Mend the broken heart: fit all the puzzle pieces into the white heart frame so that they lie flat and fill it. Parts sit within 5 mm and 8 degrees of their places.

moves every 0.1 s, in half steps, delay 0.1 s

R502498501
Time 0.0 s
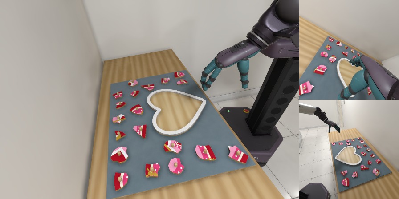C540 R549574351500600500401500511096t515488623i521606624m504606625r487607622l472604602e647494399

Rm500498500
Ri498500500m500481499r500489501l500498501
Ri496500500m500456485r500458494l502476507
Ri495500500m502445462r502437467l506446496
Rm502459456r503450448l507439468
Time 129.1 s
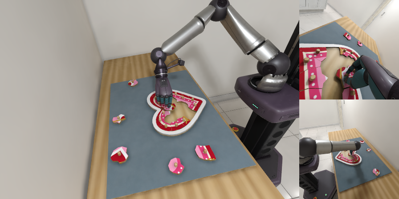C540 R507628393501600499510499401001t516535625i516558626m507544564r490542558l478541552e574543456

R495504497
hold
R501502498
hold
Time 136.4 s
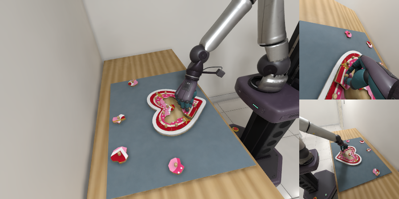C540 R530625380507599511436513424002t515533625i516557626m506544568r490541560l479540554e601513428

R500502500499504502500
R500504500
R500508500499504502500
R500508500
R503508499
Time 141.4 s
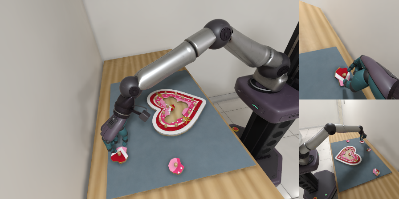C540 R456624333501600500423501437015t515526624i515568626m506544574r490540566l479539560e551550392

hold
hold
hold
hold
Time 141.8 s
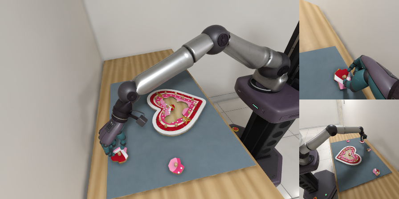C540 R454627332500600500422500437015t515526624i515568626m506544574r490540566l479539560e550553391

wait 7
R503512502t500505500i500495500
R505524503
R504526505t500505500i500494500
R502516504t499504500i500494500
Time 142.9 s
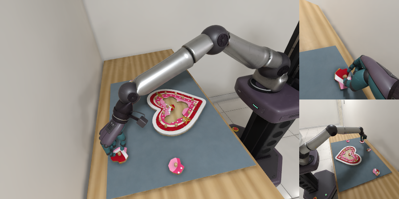C540 R454628332500600500422500437009t515530624i515564626m506544574r490540566l479539560e550553391

Rt500504500i501494500
Rt500504500i501494500
Rt500504500i501494500
R502496501t500503499i500496498l500500499
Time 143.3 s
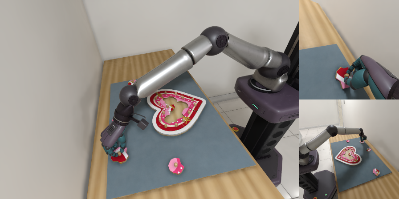C540 R454631333500600500422500437003t515533625i516559626m506544574r490540566l479539560e549554391

R502486501t501507498i501492497m500500497r500500497l500500497
R504474505t501507497
R513452513500506500500t501509498i501492498m500500497r500500497
R531440527498514499500m500500497r500500497l501500498
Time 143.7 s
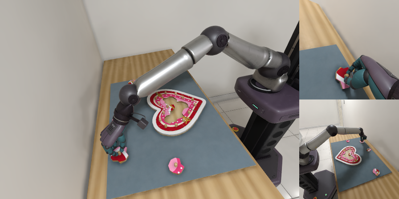C540 R454629333500600500422500437001t515534624i516557626m506544572r490540564l479540557e550553391

R558448551499530497500m500500497l501501498
R585468575498544496500i502491497m500500497r500500497l500500498
R602486593499554494500m500500497l500500498
R606494598499556494500
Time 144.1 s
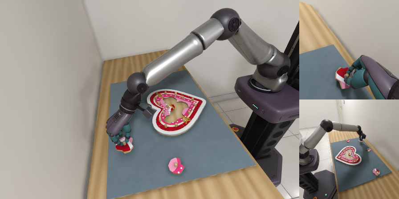C540 R462621340501600499414501450001t515534625i516557626m506544569r491540561l479540555e559539393

R607498596499556494500i501492497m500500497r499501498l500501498
R607500596500556493500
R609500597500556493500
R608498599500556493500
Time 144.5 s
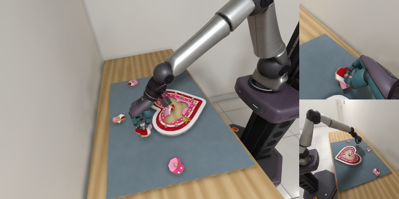C540 R481620357504600497402503482001t515534625i516557626m507544565r490540558l478541553e578523391

R608498599501556491500r500502499e588460485
R607498596501556491500e585466490
R607500596504556490500e579472495
R605500595504556490500
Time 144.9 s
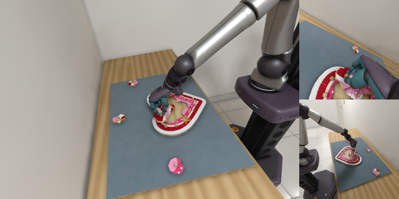C540 R499620374507600494402507516001t515534625i516557626m507544565r490542557l478541553e594514388

R598502588504552490500
R585504578503546492500
R565510558503534495500
R542516538503522495500
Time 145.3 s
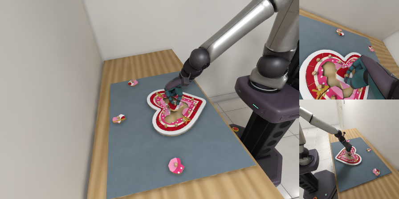C540 R518621391509599492414512549001t515534625i516557626m507544565r490542557l478541552e608510390

R522520521
R508520510501504498500
R502512504
hold
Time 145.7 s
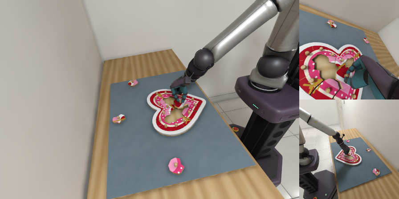C540 R522624395510599493417513555001t515534625i516557626m507544565r490542557l478541552e608510389

hold
hold
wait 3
R502502501498504496500
R503506499497506493500
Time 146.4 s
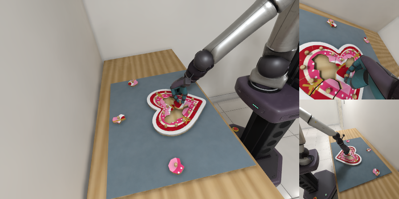C540 R522625394510599493417513555001t515534625i516557626m507544565r490542557l478541552e607511389

R502508501
R502508501499504497500
R501508503
R501508503
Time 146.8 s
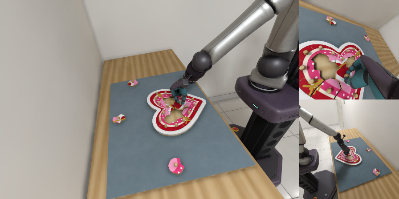C540 R522626394513599491420516557001t515534625i516557626m507544565r490542557l478541552e605511388

R500506504t502509497
R497504508
hold
hold
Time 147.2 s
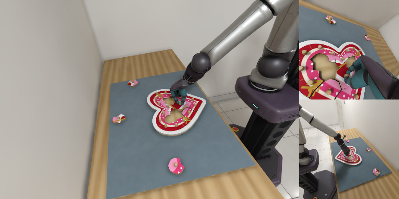C540 R522627395513599491420516558001t515535624i516557626m507544565r490542557l478541552e604512387

R502502501506500506500
R506504499509500513500
R509508496513500517500
R510506495512500519500
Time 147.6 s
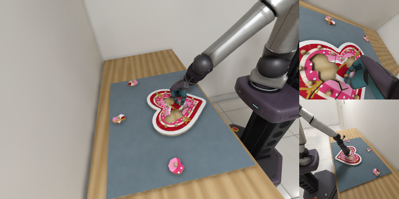C540 R522628395509599495419510558001t515534624i516557626m507544565r490542557l478541552e605512385

R509506496
R507504497
R503502502502500501500
hold
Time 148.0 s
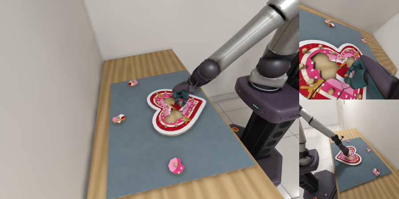C540 R523629394502600499419502558001t516534624i516557626m507544565r490542557l478541552e607513379

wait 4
R502502501
hold
hold
R502500501t501506498i500494498
R502498501t500502500i500498500
Rt500499500i500501500
R502494504t500497500i500503500
R502486504t500495500i500505500
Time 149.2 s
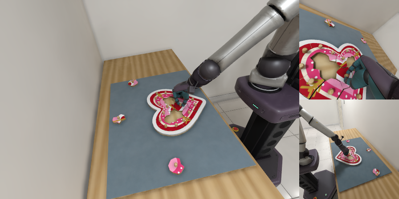C540 R523629394502600499419502558003t515533625i516558626m507544565r490542557l478541552e608513379

R499476502t500491499i499510499m500499503r500499504l500499502
R487464499t500495500i499508500m500498504l501498503
R465460495499498502500i499504500m500500507l500499505
R425468491499496502500r500500502
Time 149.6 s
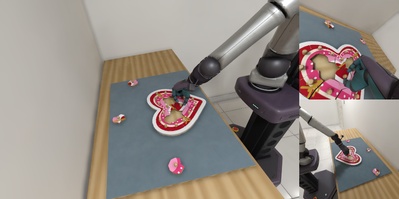C540 R522626394502600499419502558014t515526624i515567625m507543567r490541560l478540554e609512381

R391480485499494502500r500500502l500500503
R370492481500494500500m500500502r500500502
R362498479500494500500m500500502r500500502
R364500480501494503500r500500502l501500501
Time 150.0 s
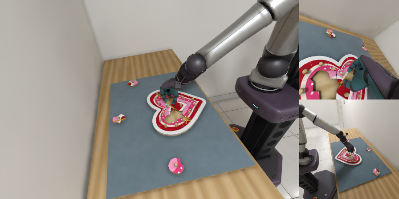C540 R503621391502600499417502556014t515526625i515567626m507543573r490541563l478539558e595517379

R363498481501494503500
R364498480501494503500r500500502
R363498481499494502500r500499501
R364500480499494502500r500499501
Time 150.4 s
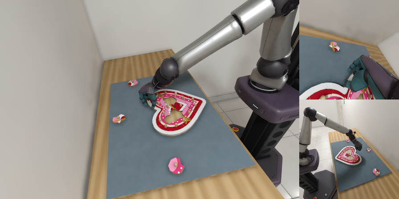C540 R481621387501600500415501553014t515526625i515567626m507543574r490541565l479539559e582524377

R365498481
R374500482500496504500
R389502484500496504500
R418512488
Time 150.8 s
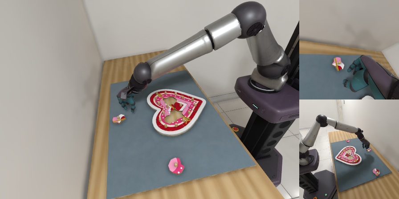C540 R458622383501600500414501551014t515526625i515567626m507543574r490540566l479539559e565538378

R446520492499496502500
R473524497
R490518501
R499510502
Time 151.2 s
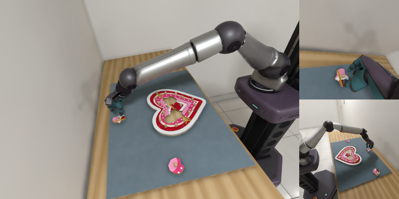C540 R446625381501600500413501548014t515526625i515567626m507543574r490540566l479539559e556548380

hold
R502500501
hold
hold
hold
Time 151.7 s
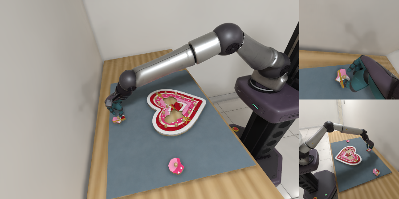C540 R445626381500600500412500548014t515526625i515567626m507543574r490540566l479539559e556549379

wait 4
R502496501
hold
hold
hold
R502516501t500506500i501494500
R503528502
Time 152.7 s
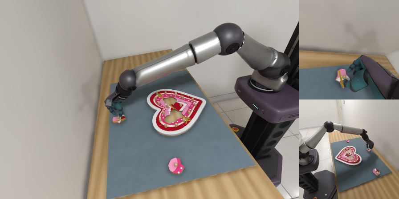C540 R445626381500600500412500548014t515526625i515567626m507543574r490540566l479539559e556549379

R503530502i501493500
R503516502t500505500i500493500
R502506501t500505500i500494500
Rt500505500i501493500
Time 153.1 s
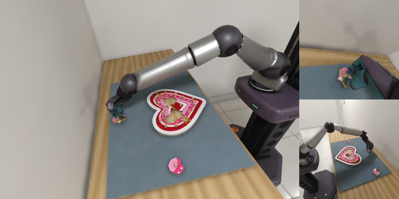C540 R445631381500600500412500548004t515532625i516559626m507544574r490540566l479539559e555550379

Rt500503499i501495498
R502500501t501507497i502491496m500500498r500500498l500500498
R502490501m500500497r500500497
R504474500t500510497i501490497m500500497r500500497l501500497
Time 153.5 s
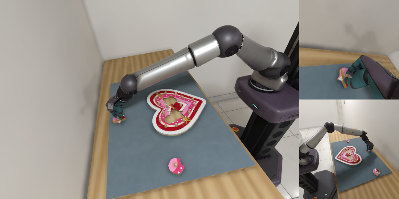C540 R445631381500600500412500548002t515534624i516557626m507544573r490540565l479539558e555551379

R515450502499492502500m500500497r500500497
R531438503501480503500t501509498m500500497r500500497l501500498
R560446503501458503500m500500497r500500497l500500498
R587468501502438504500
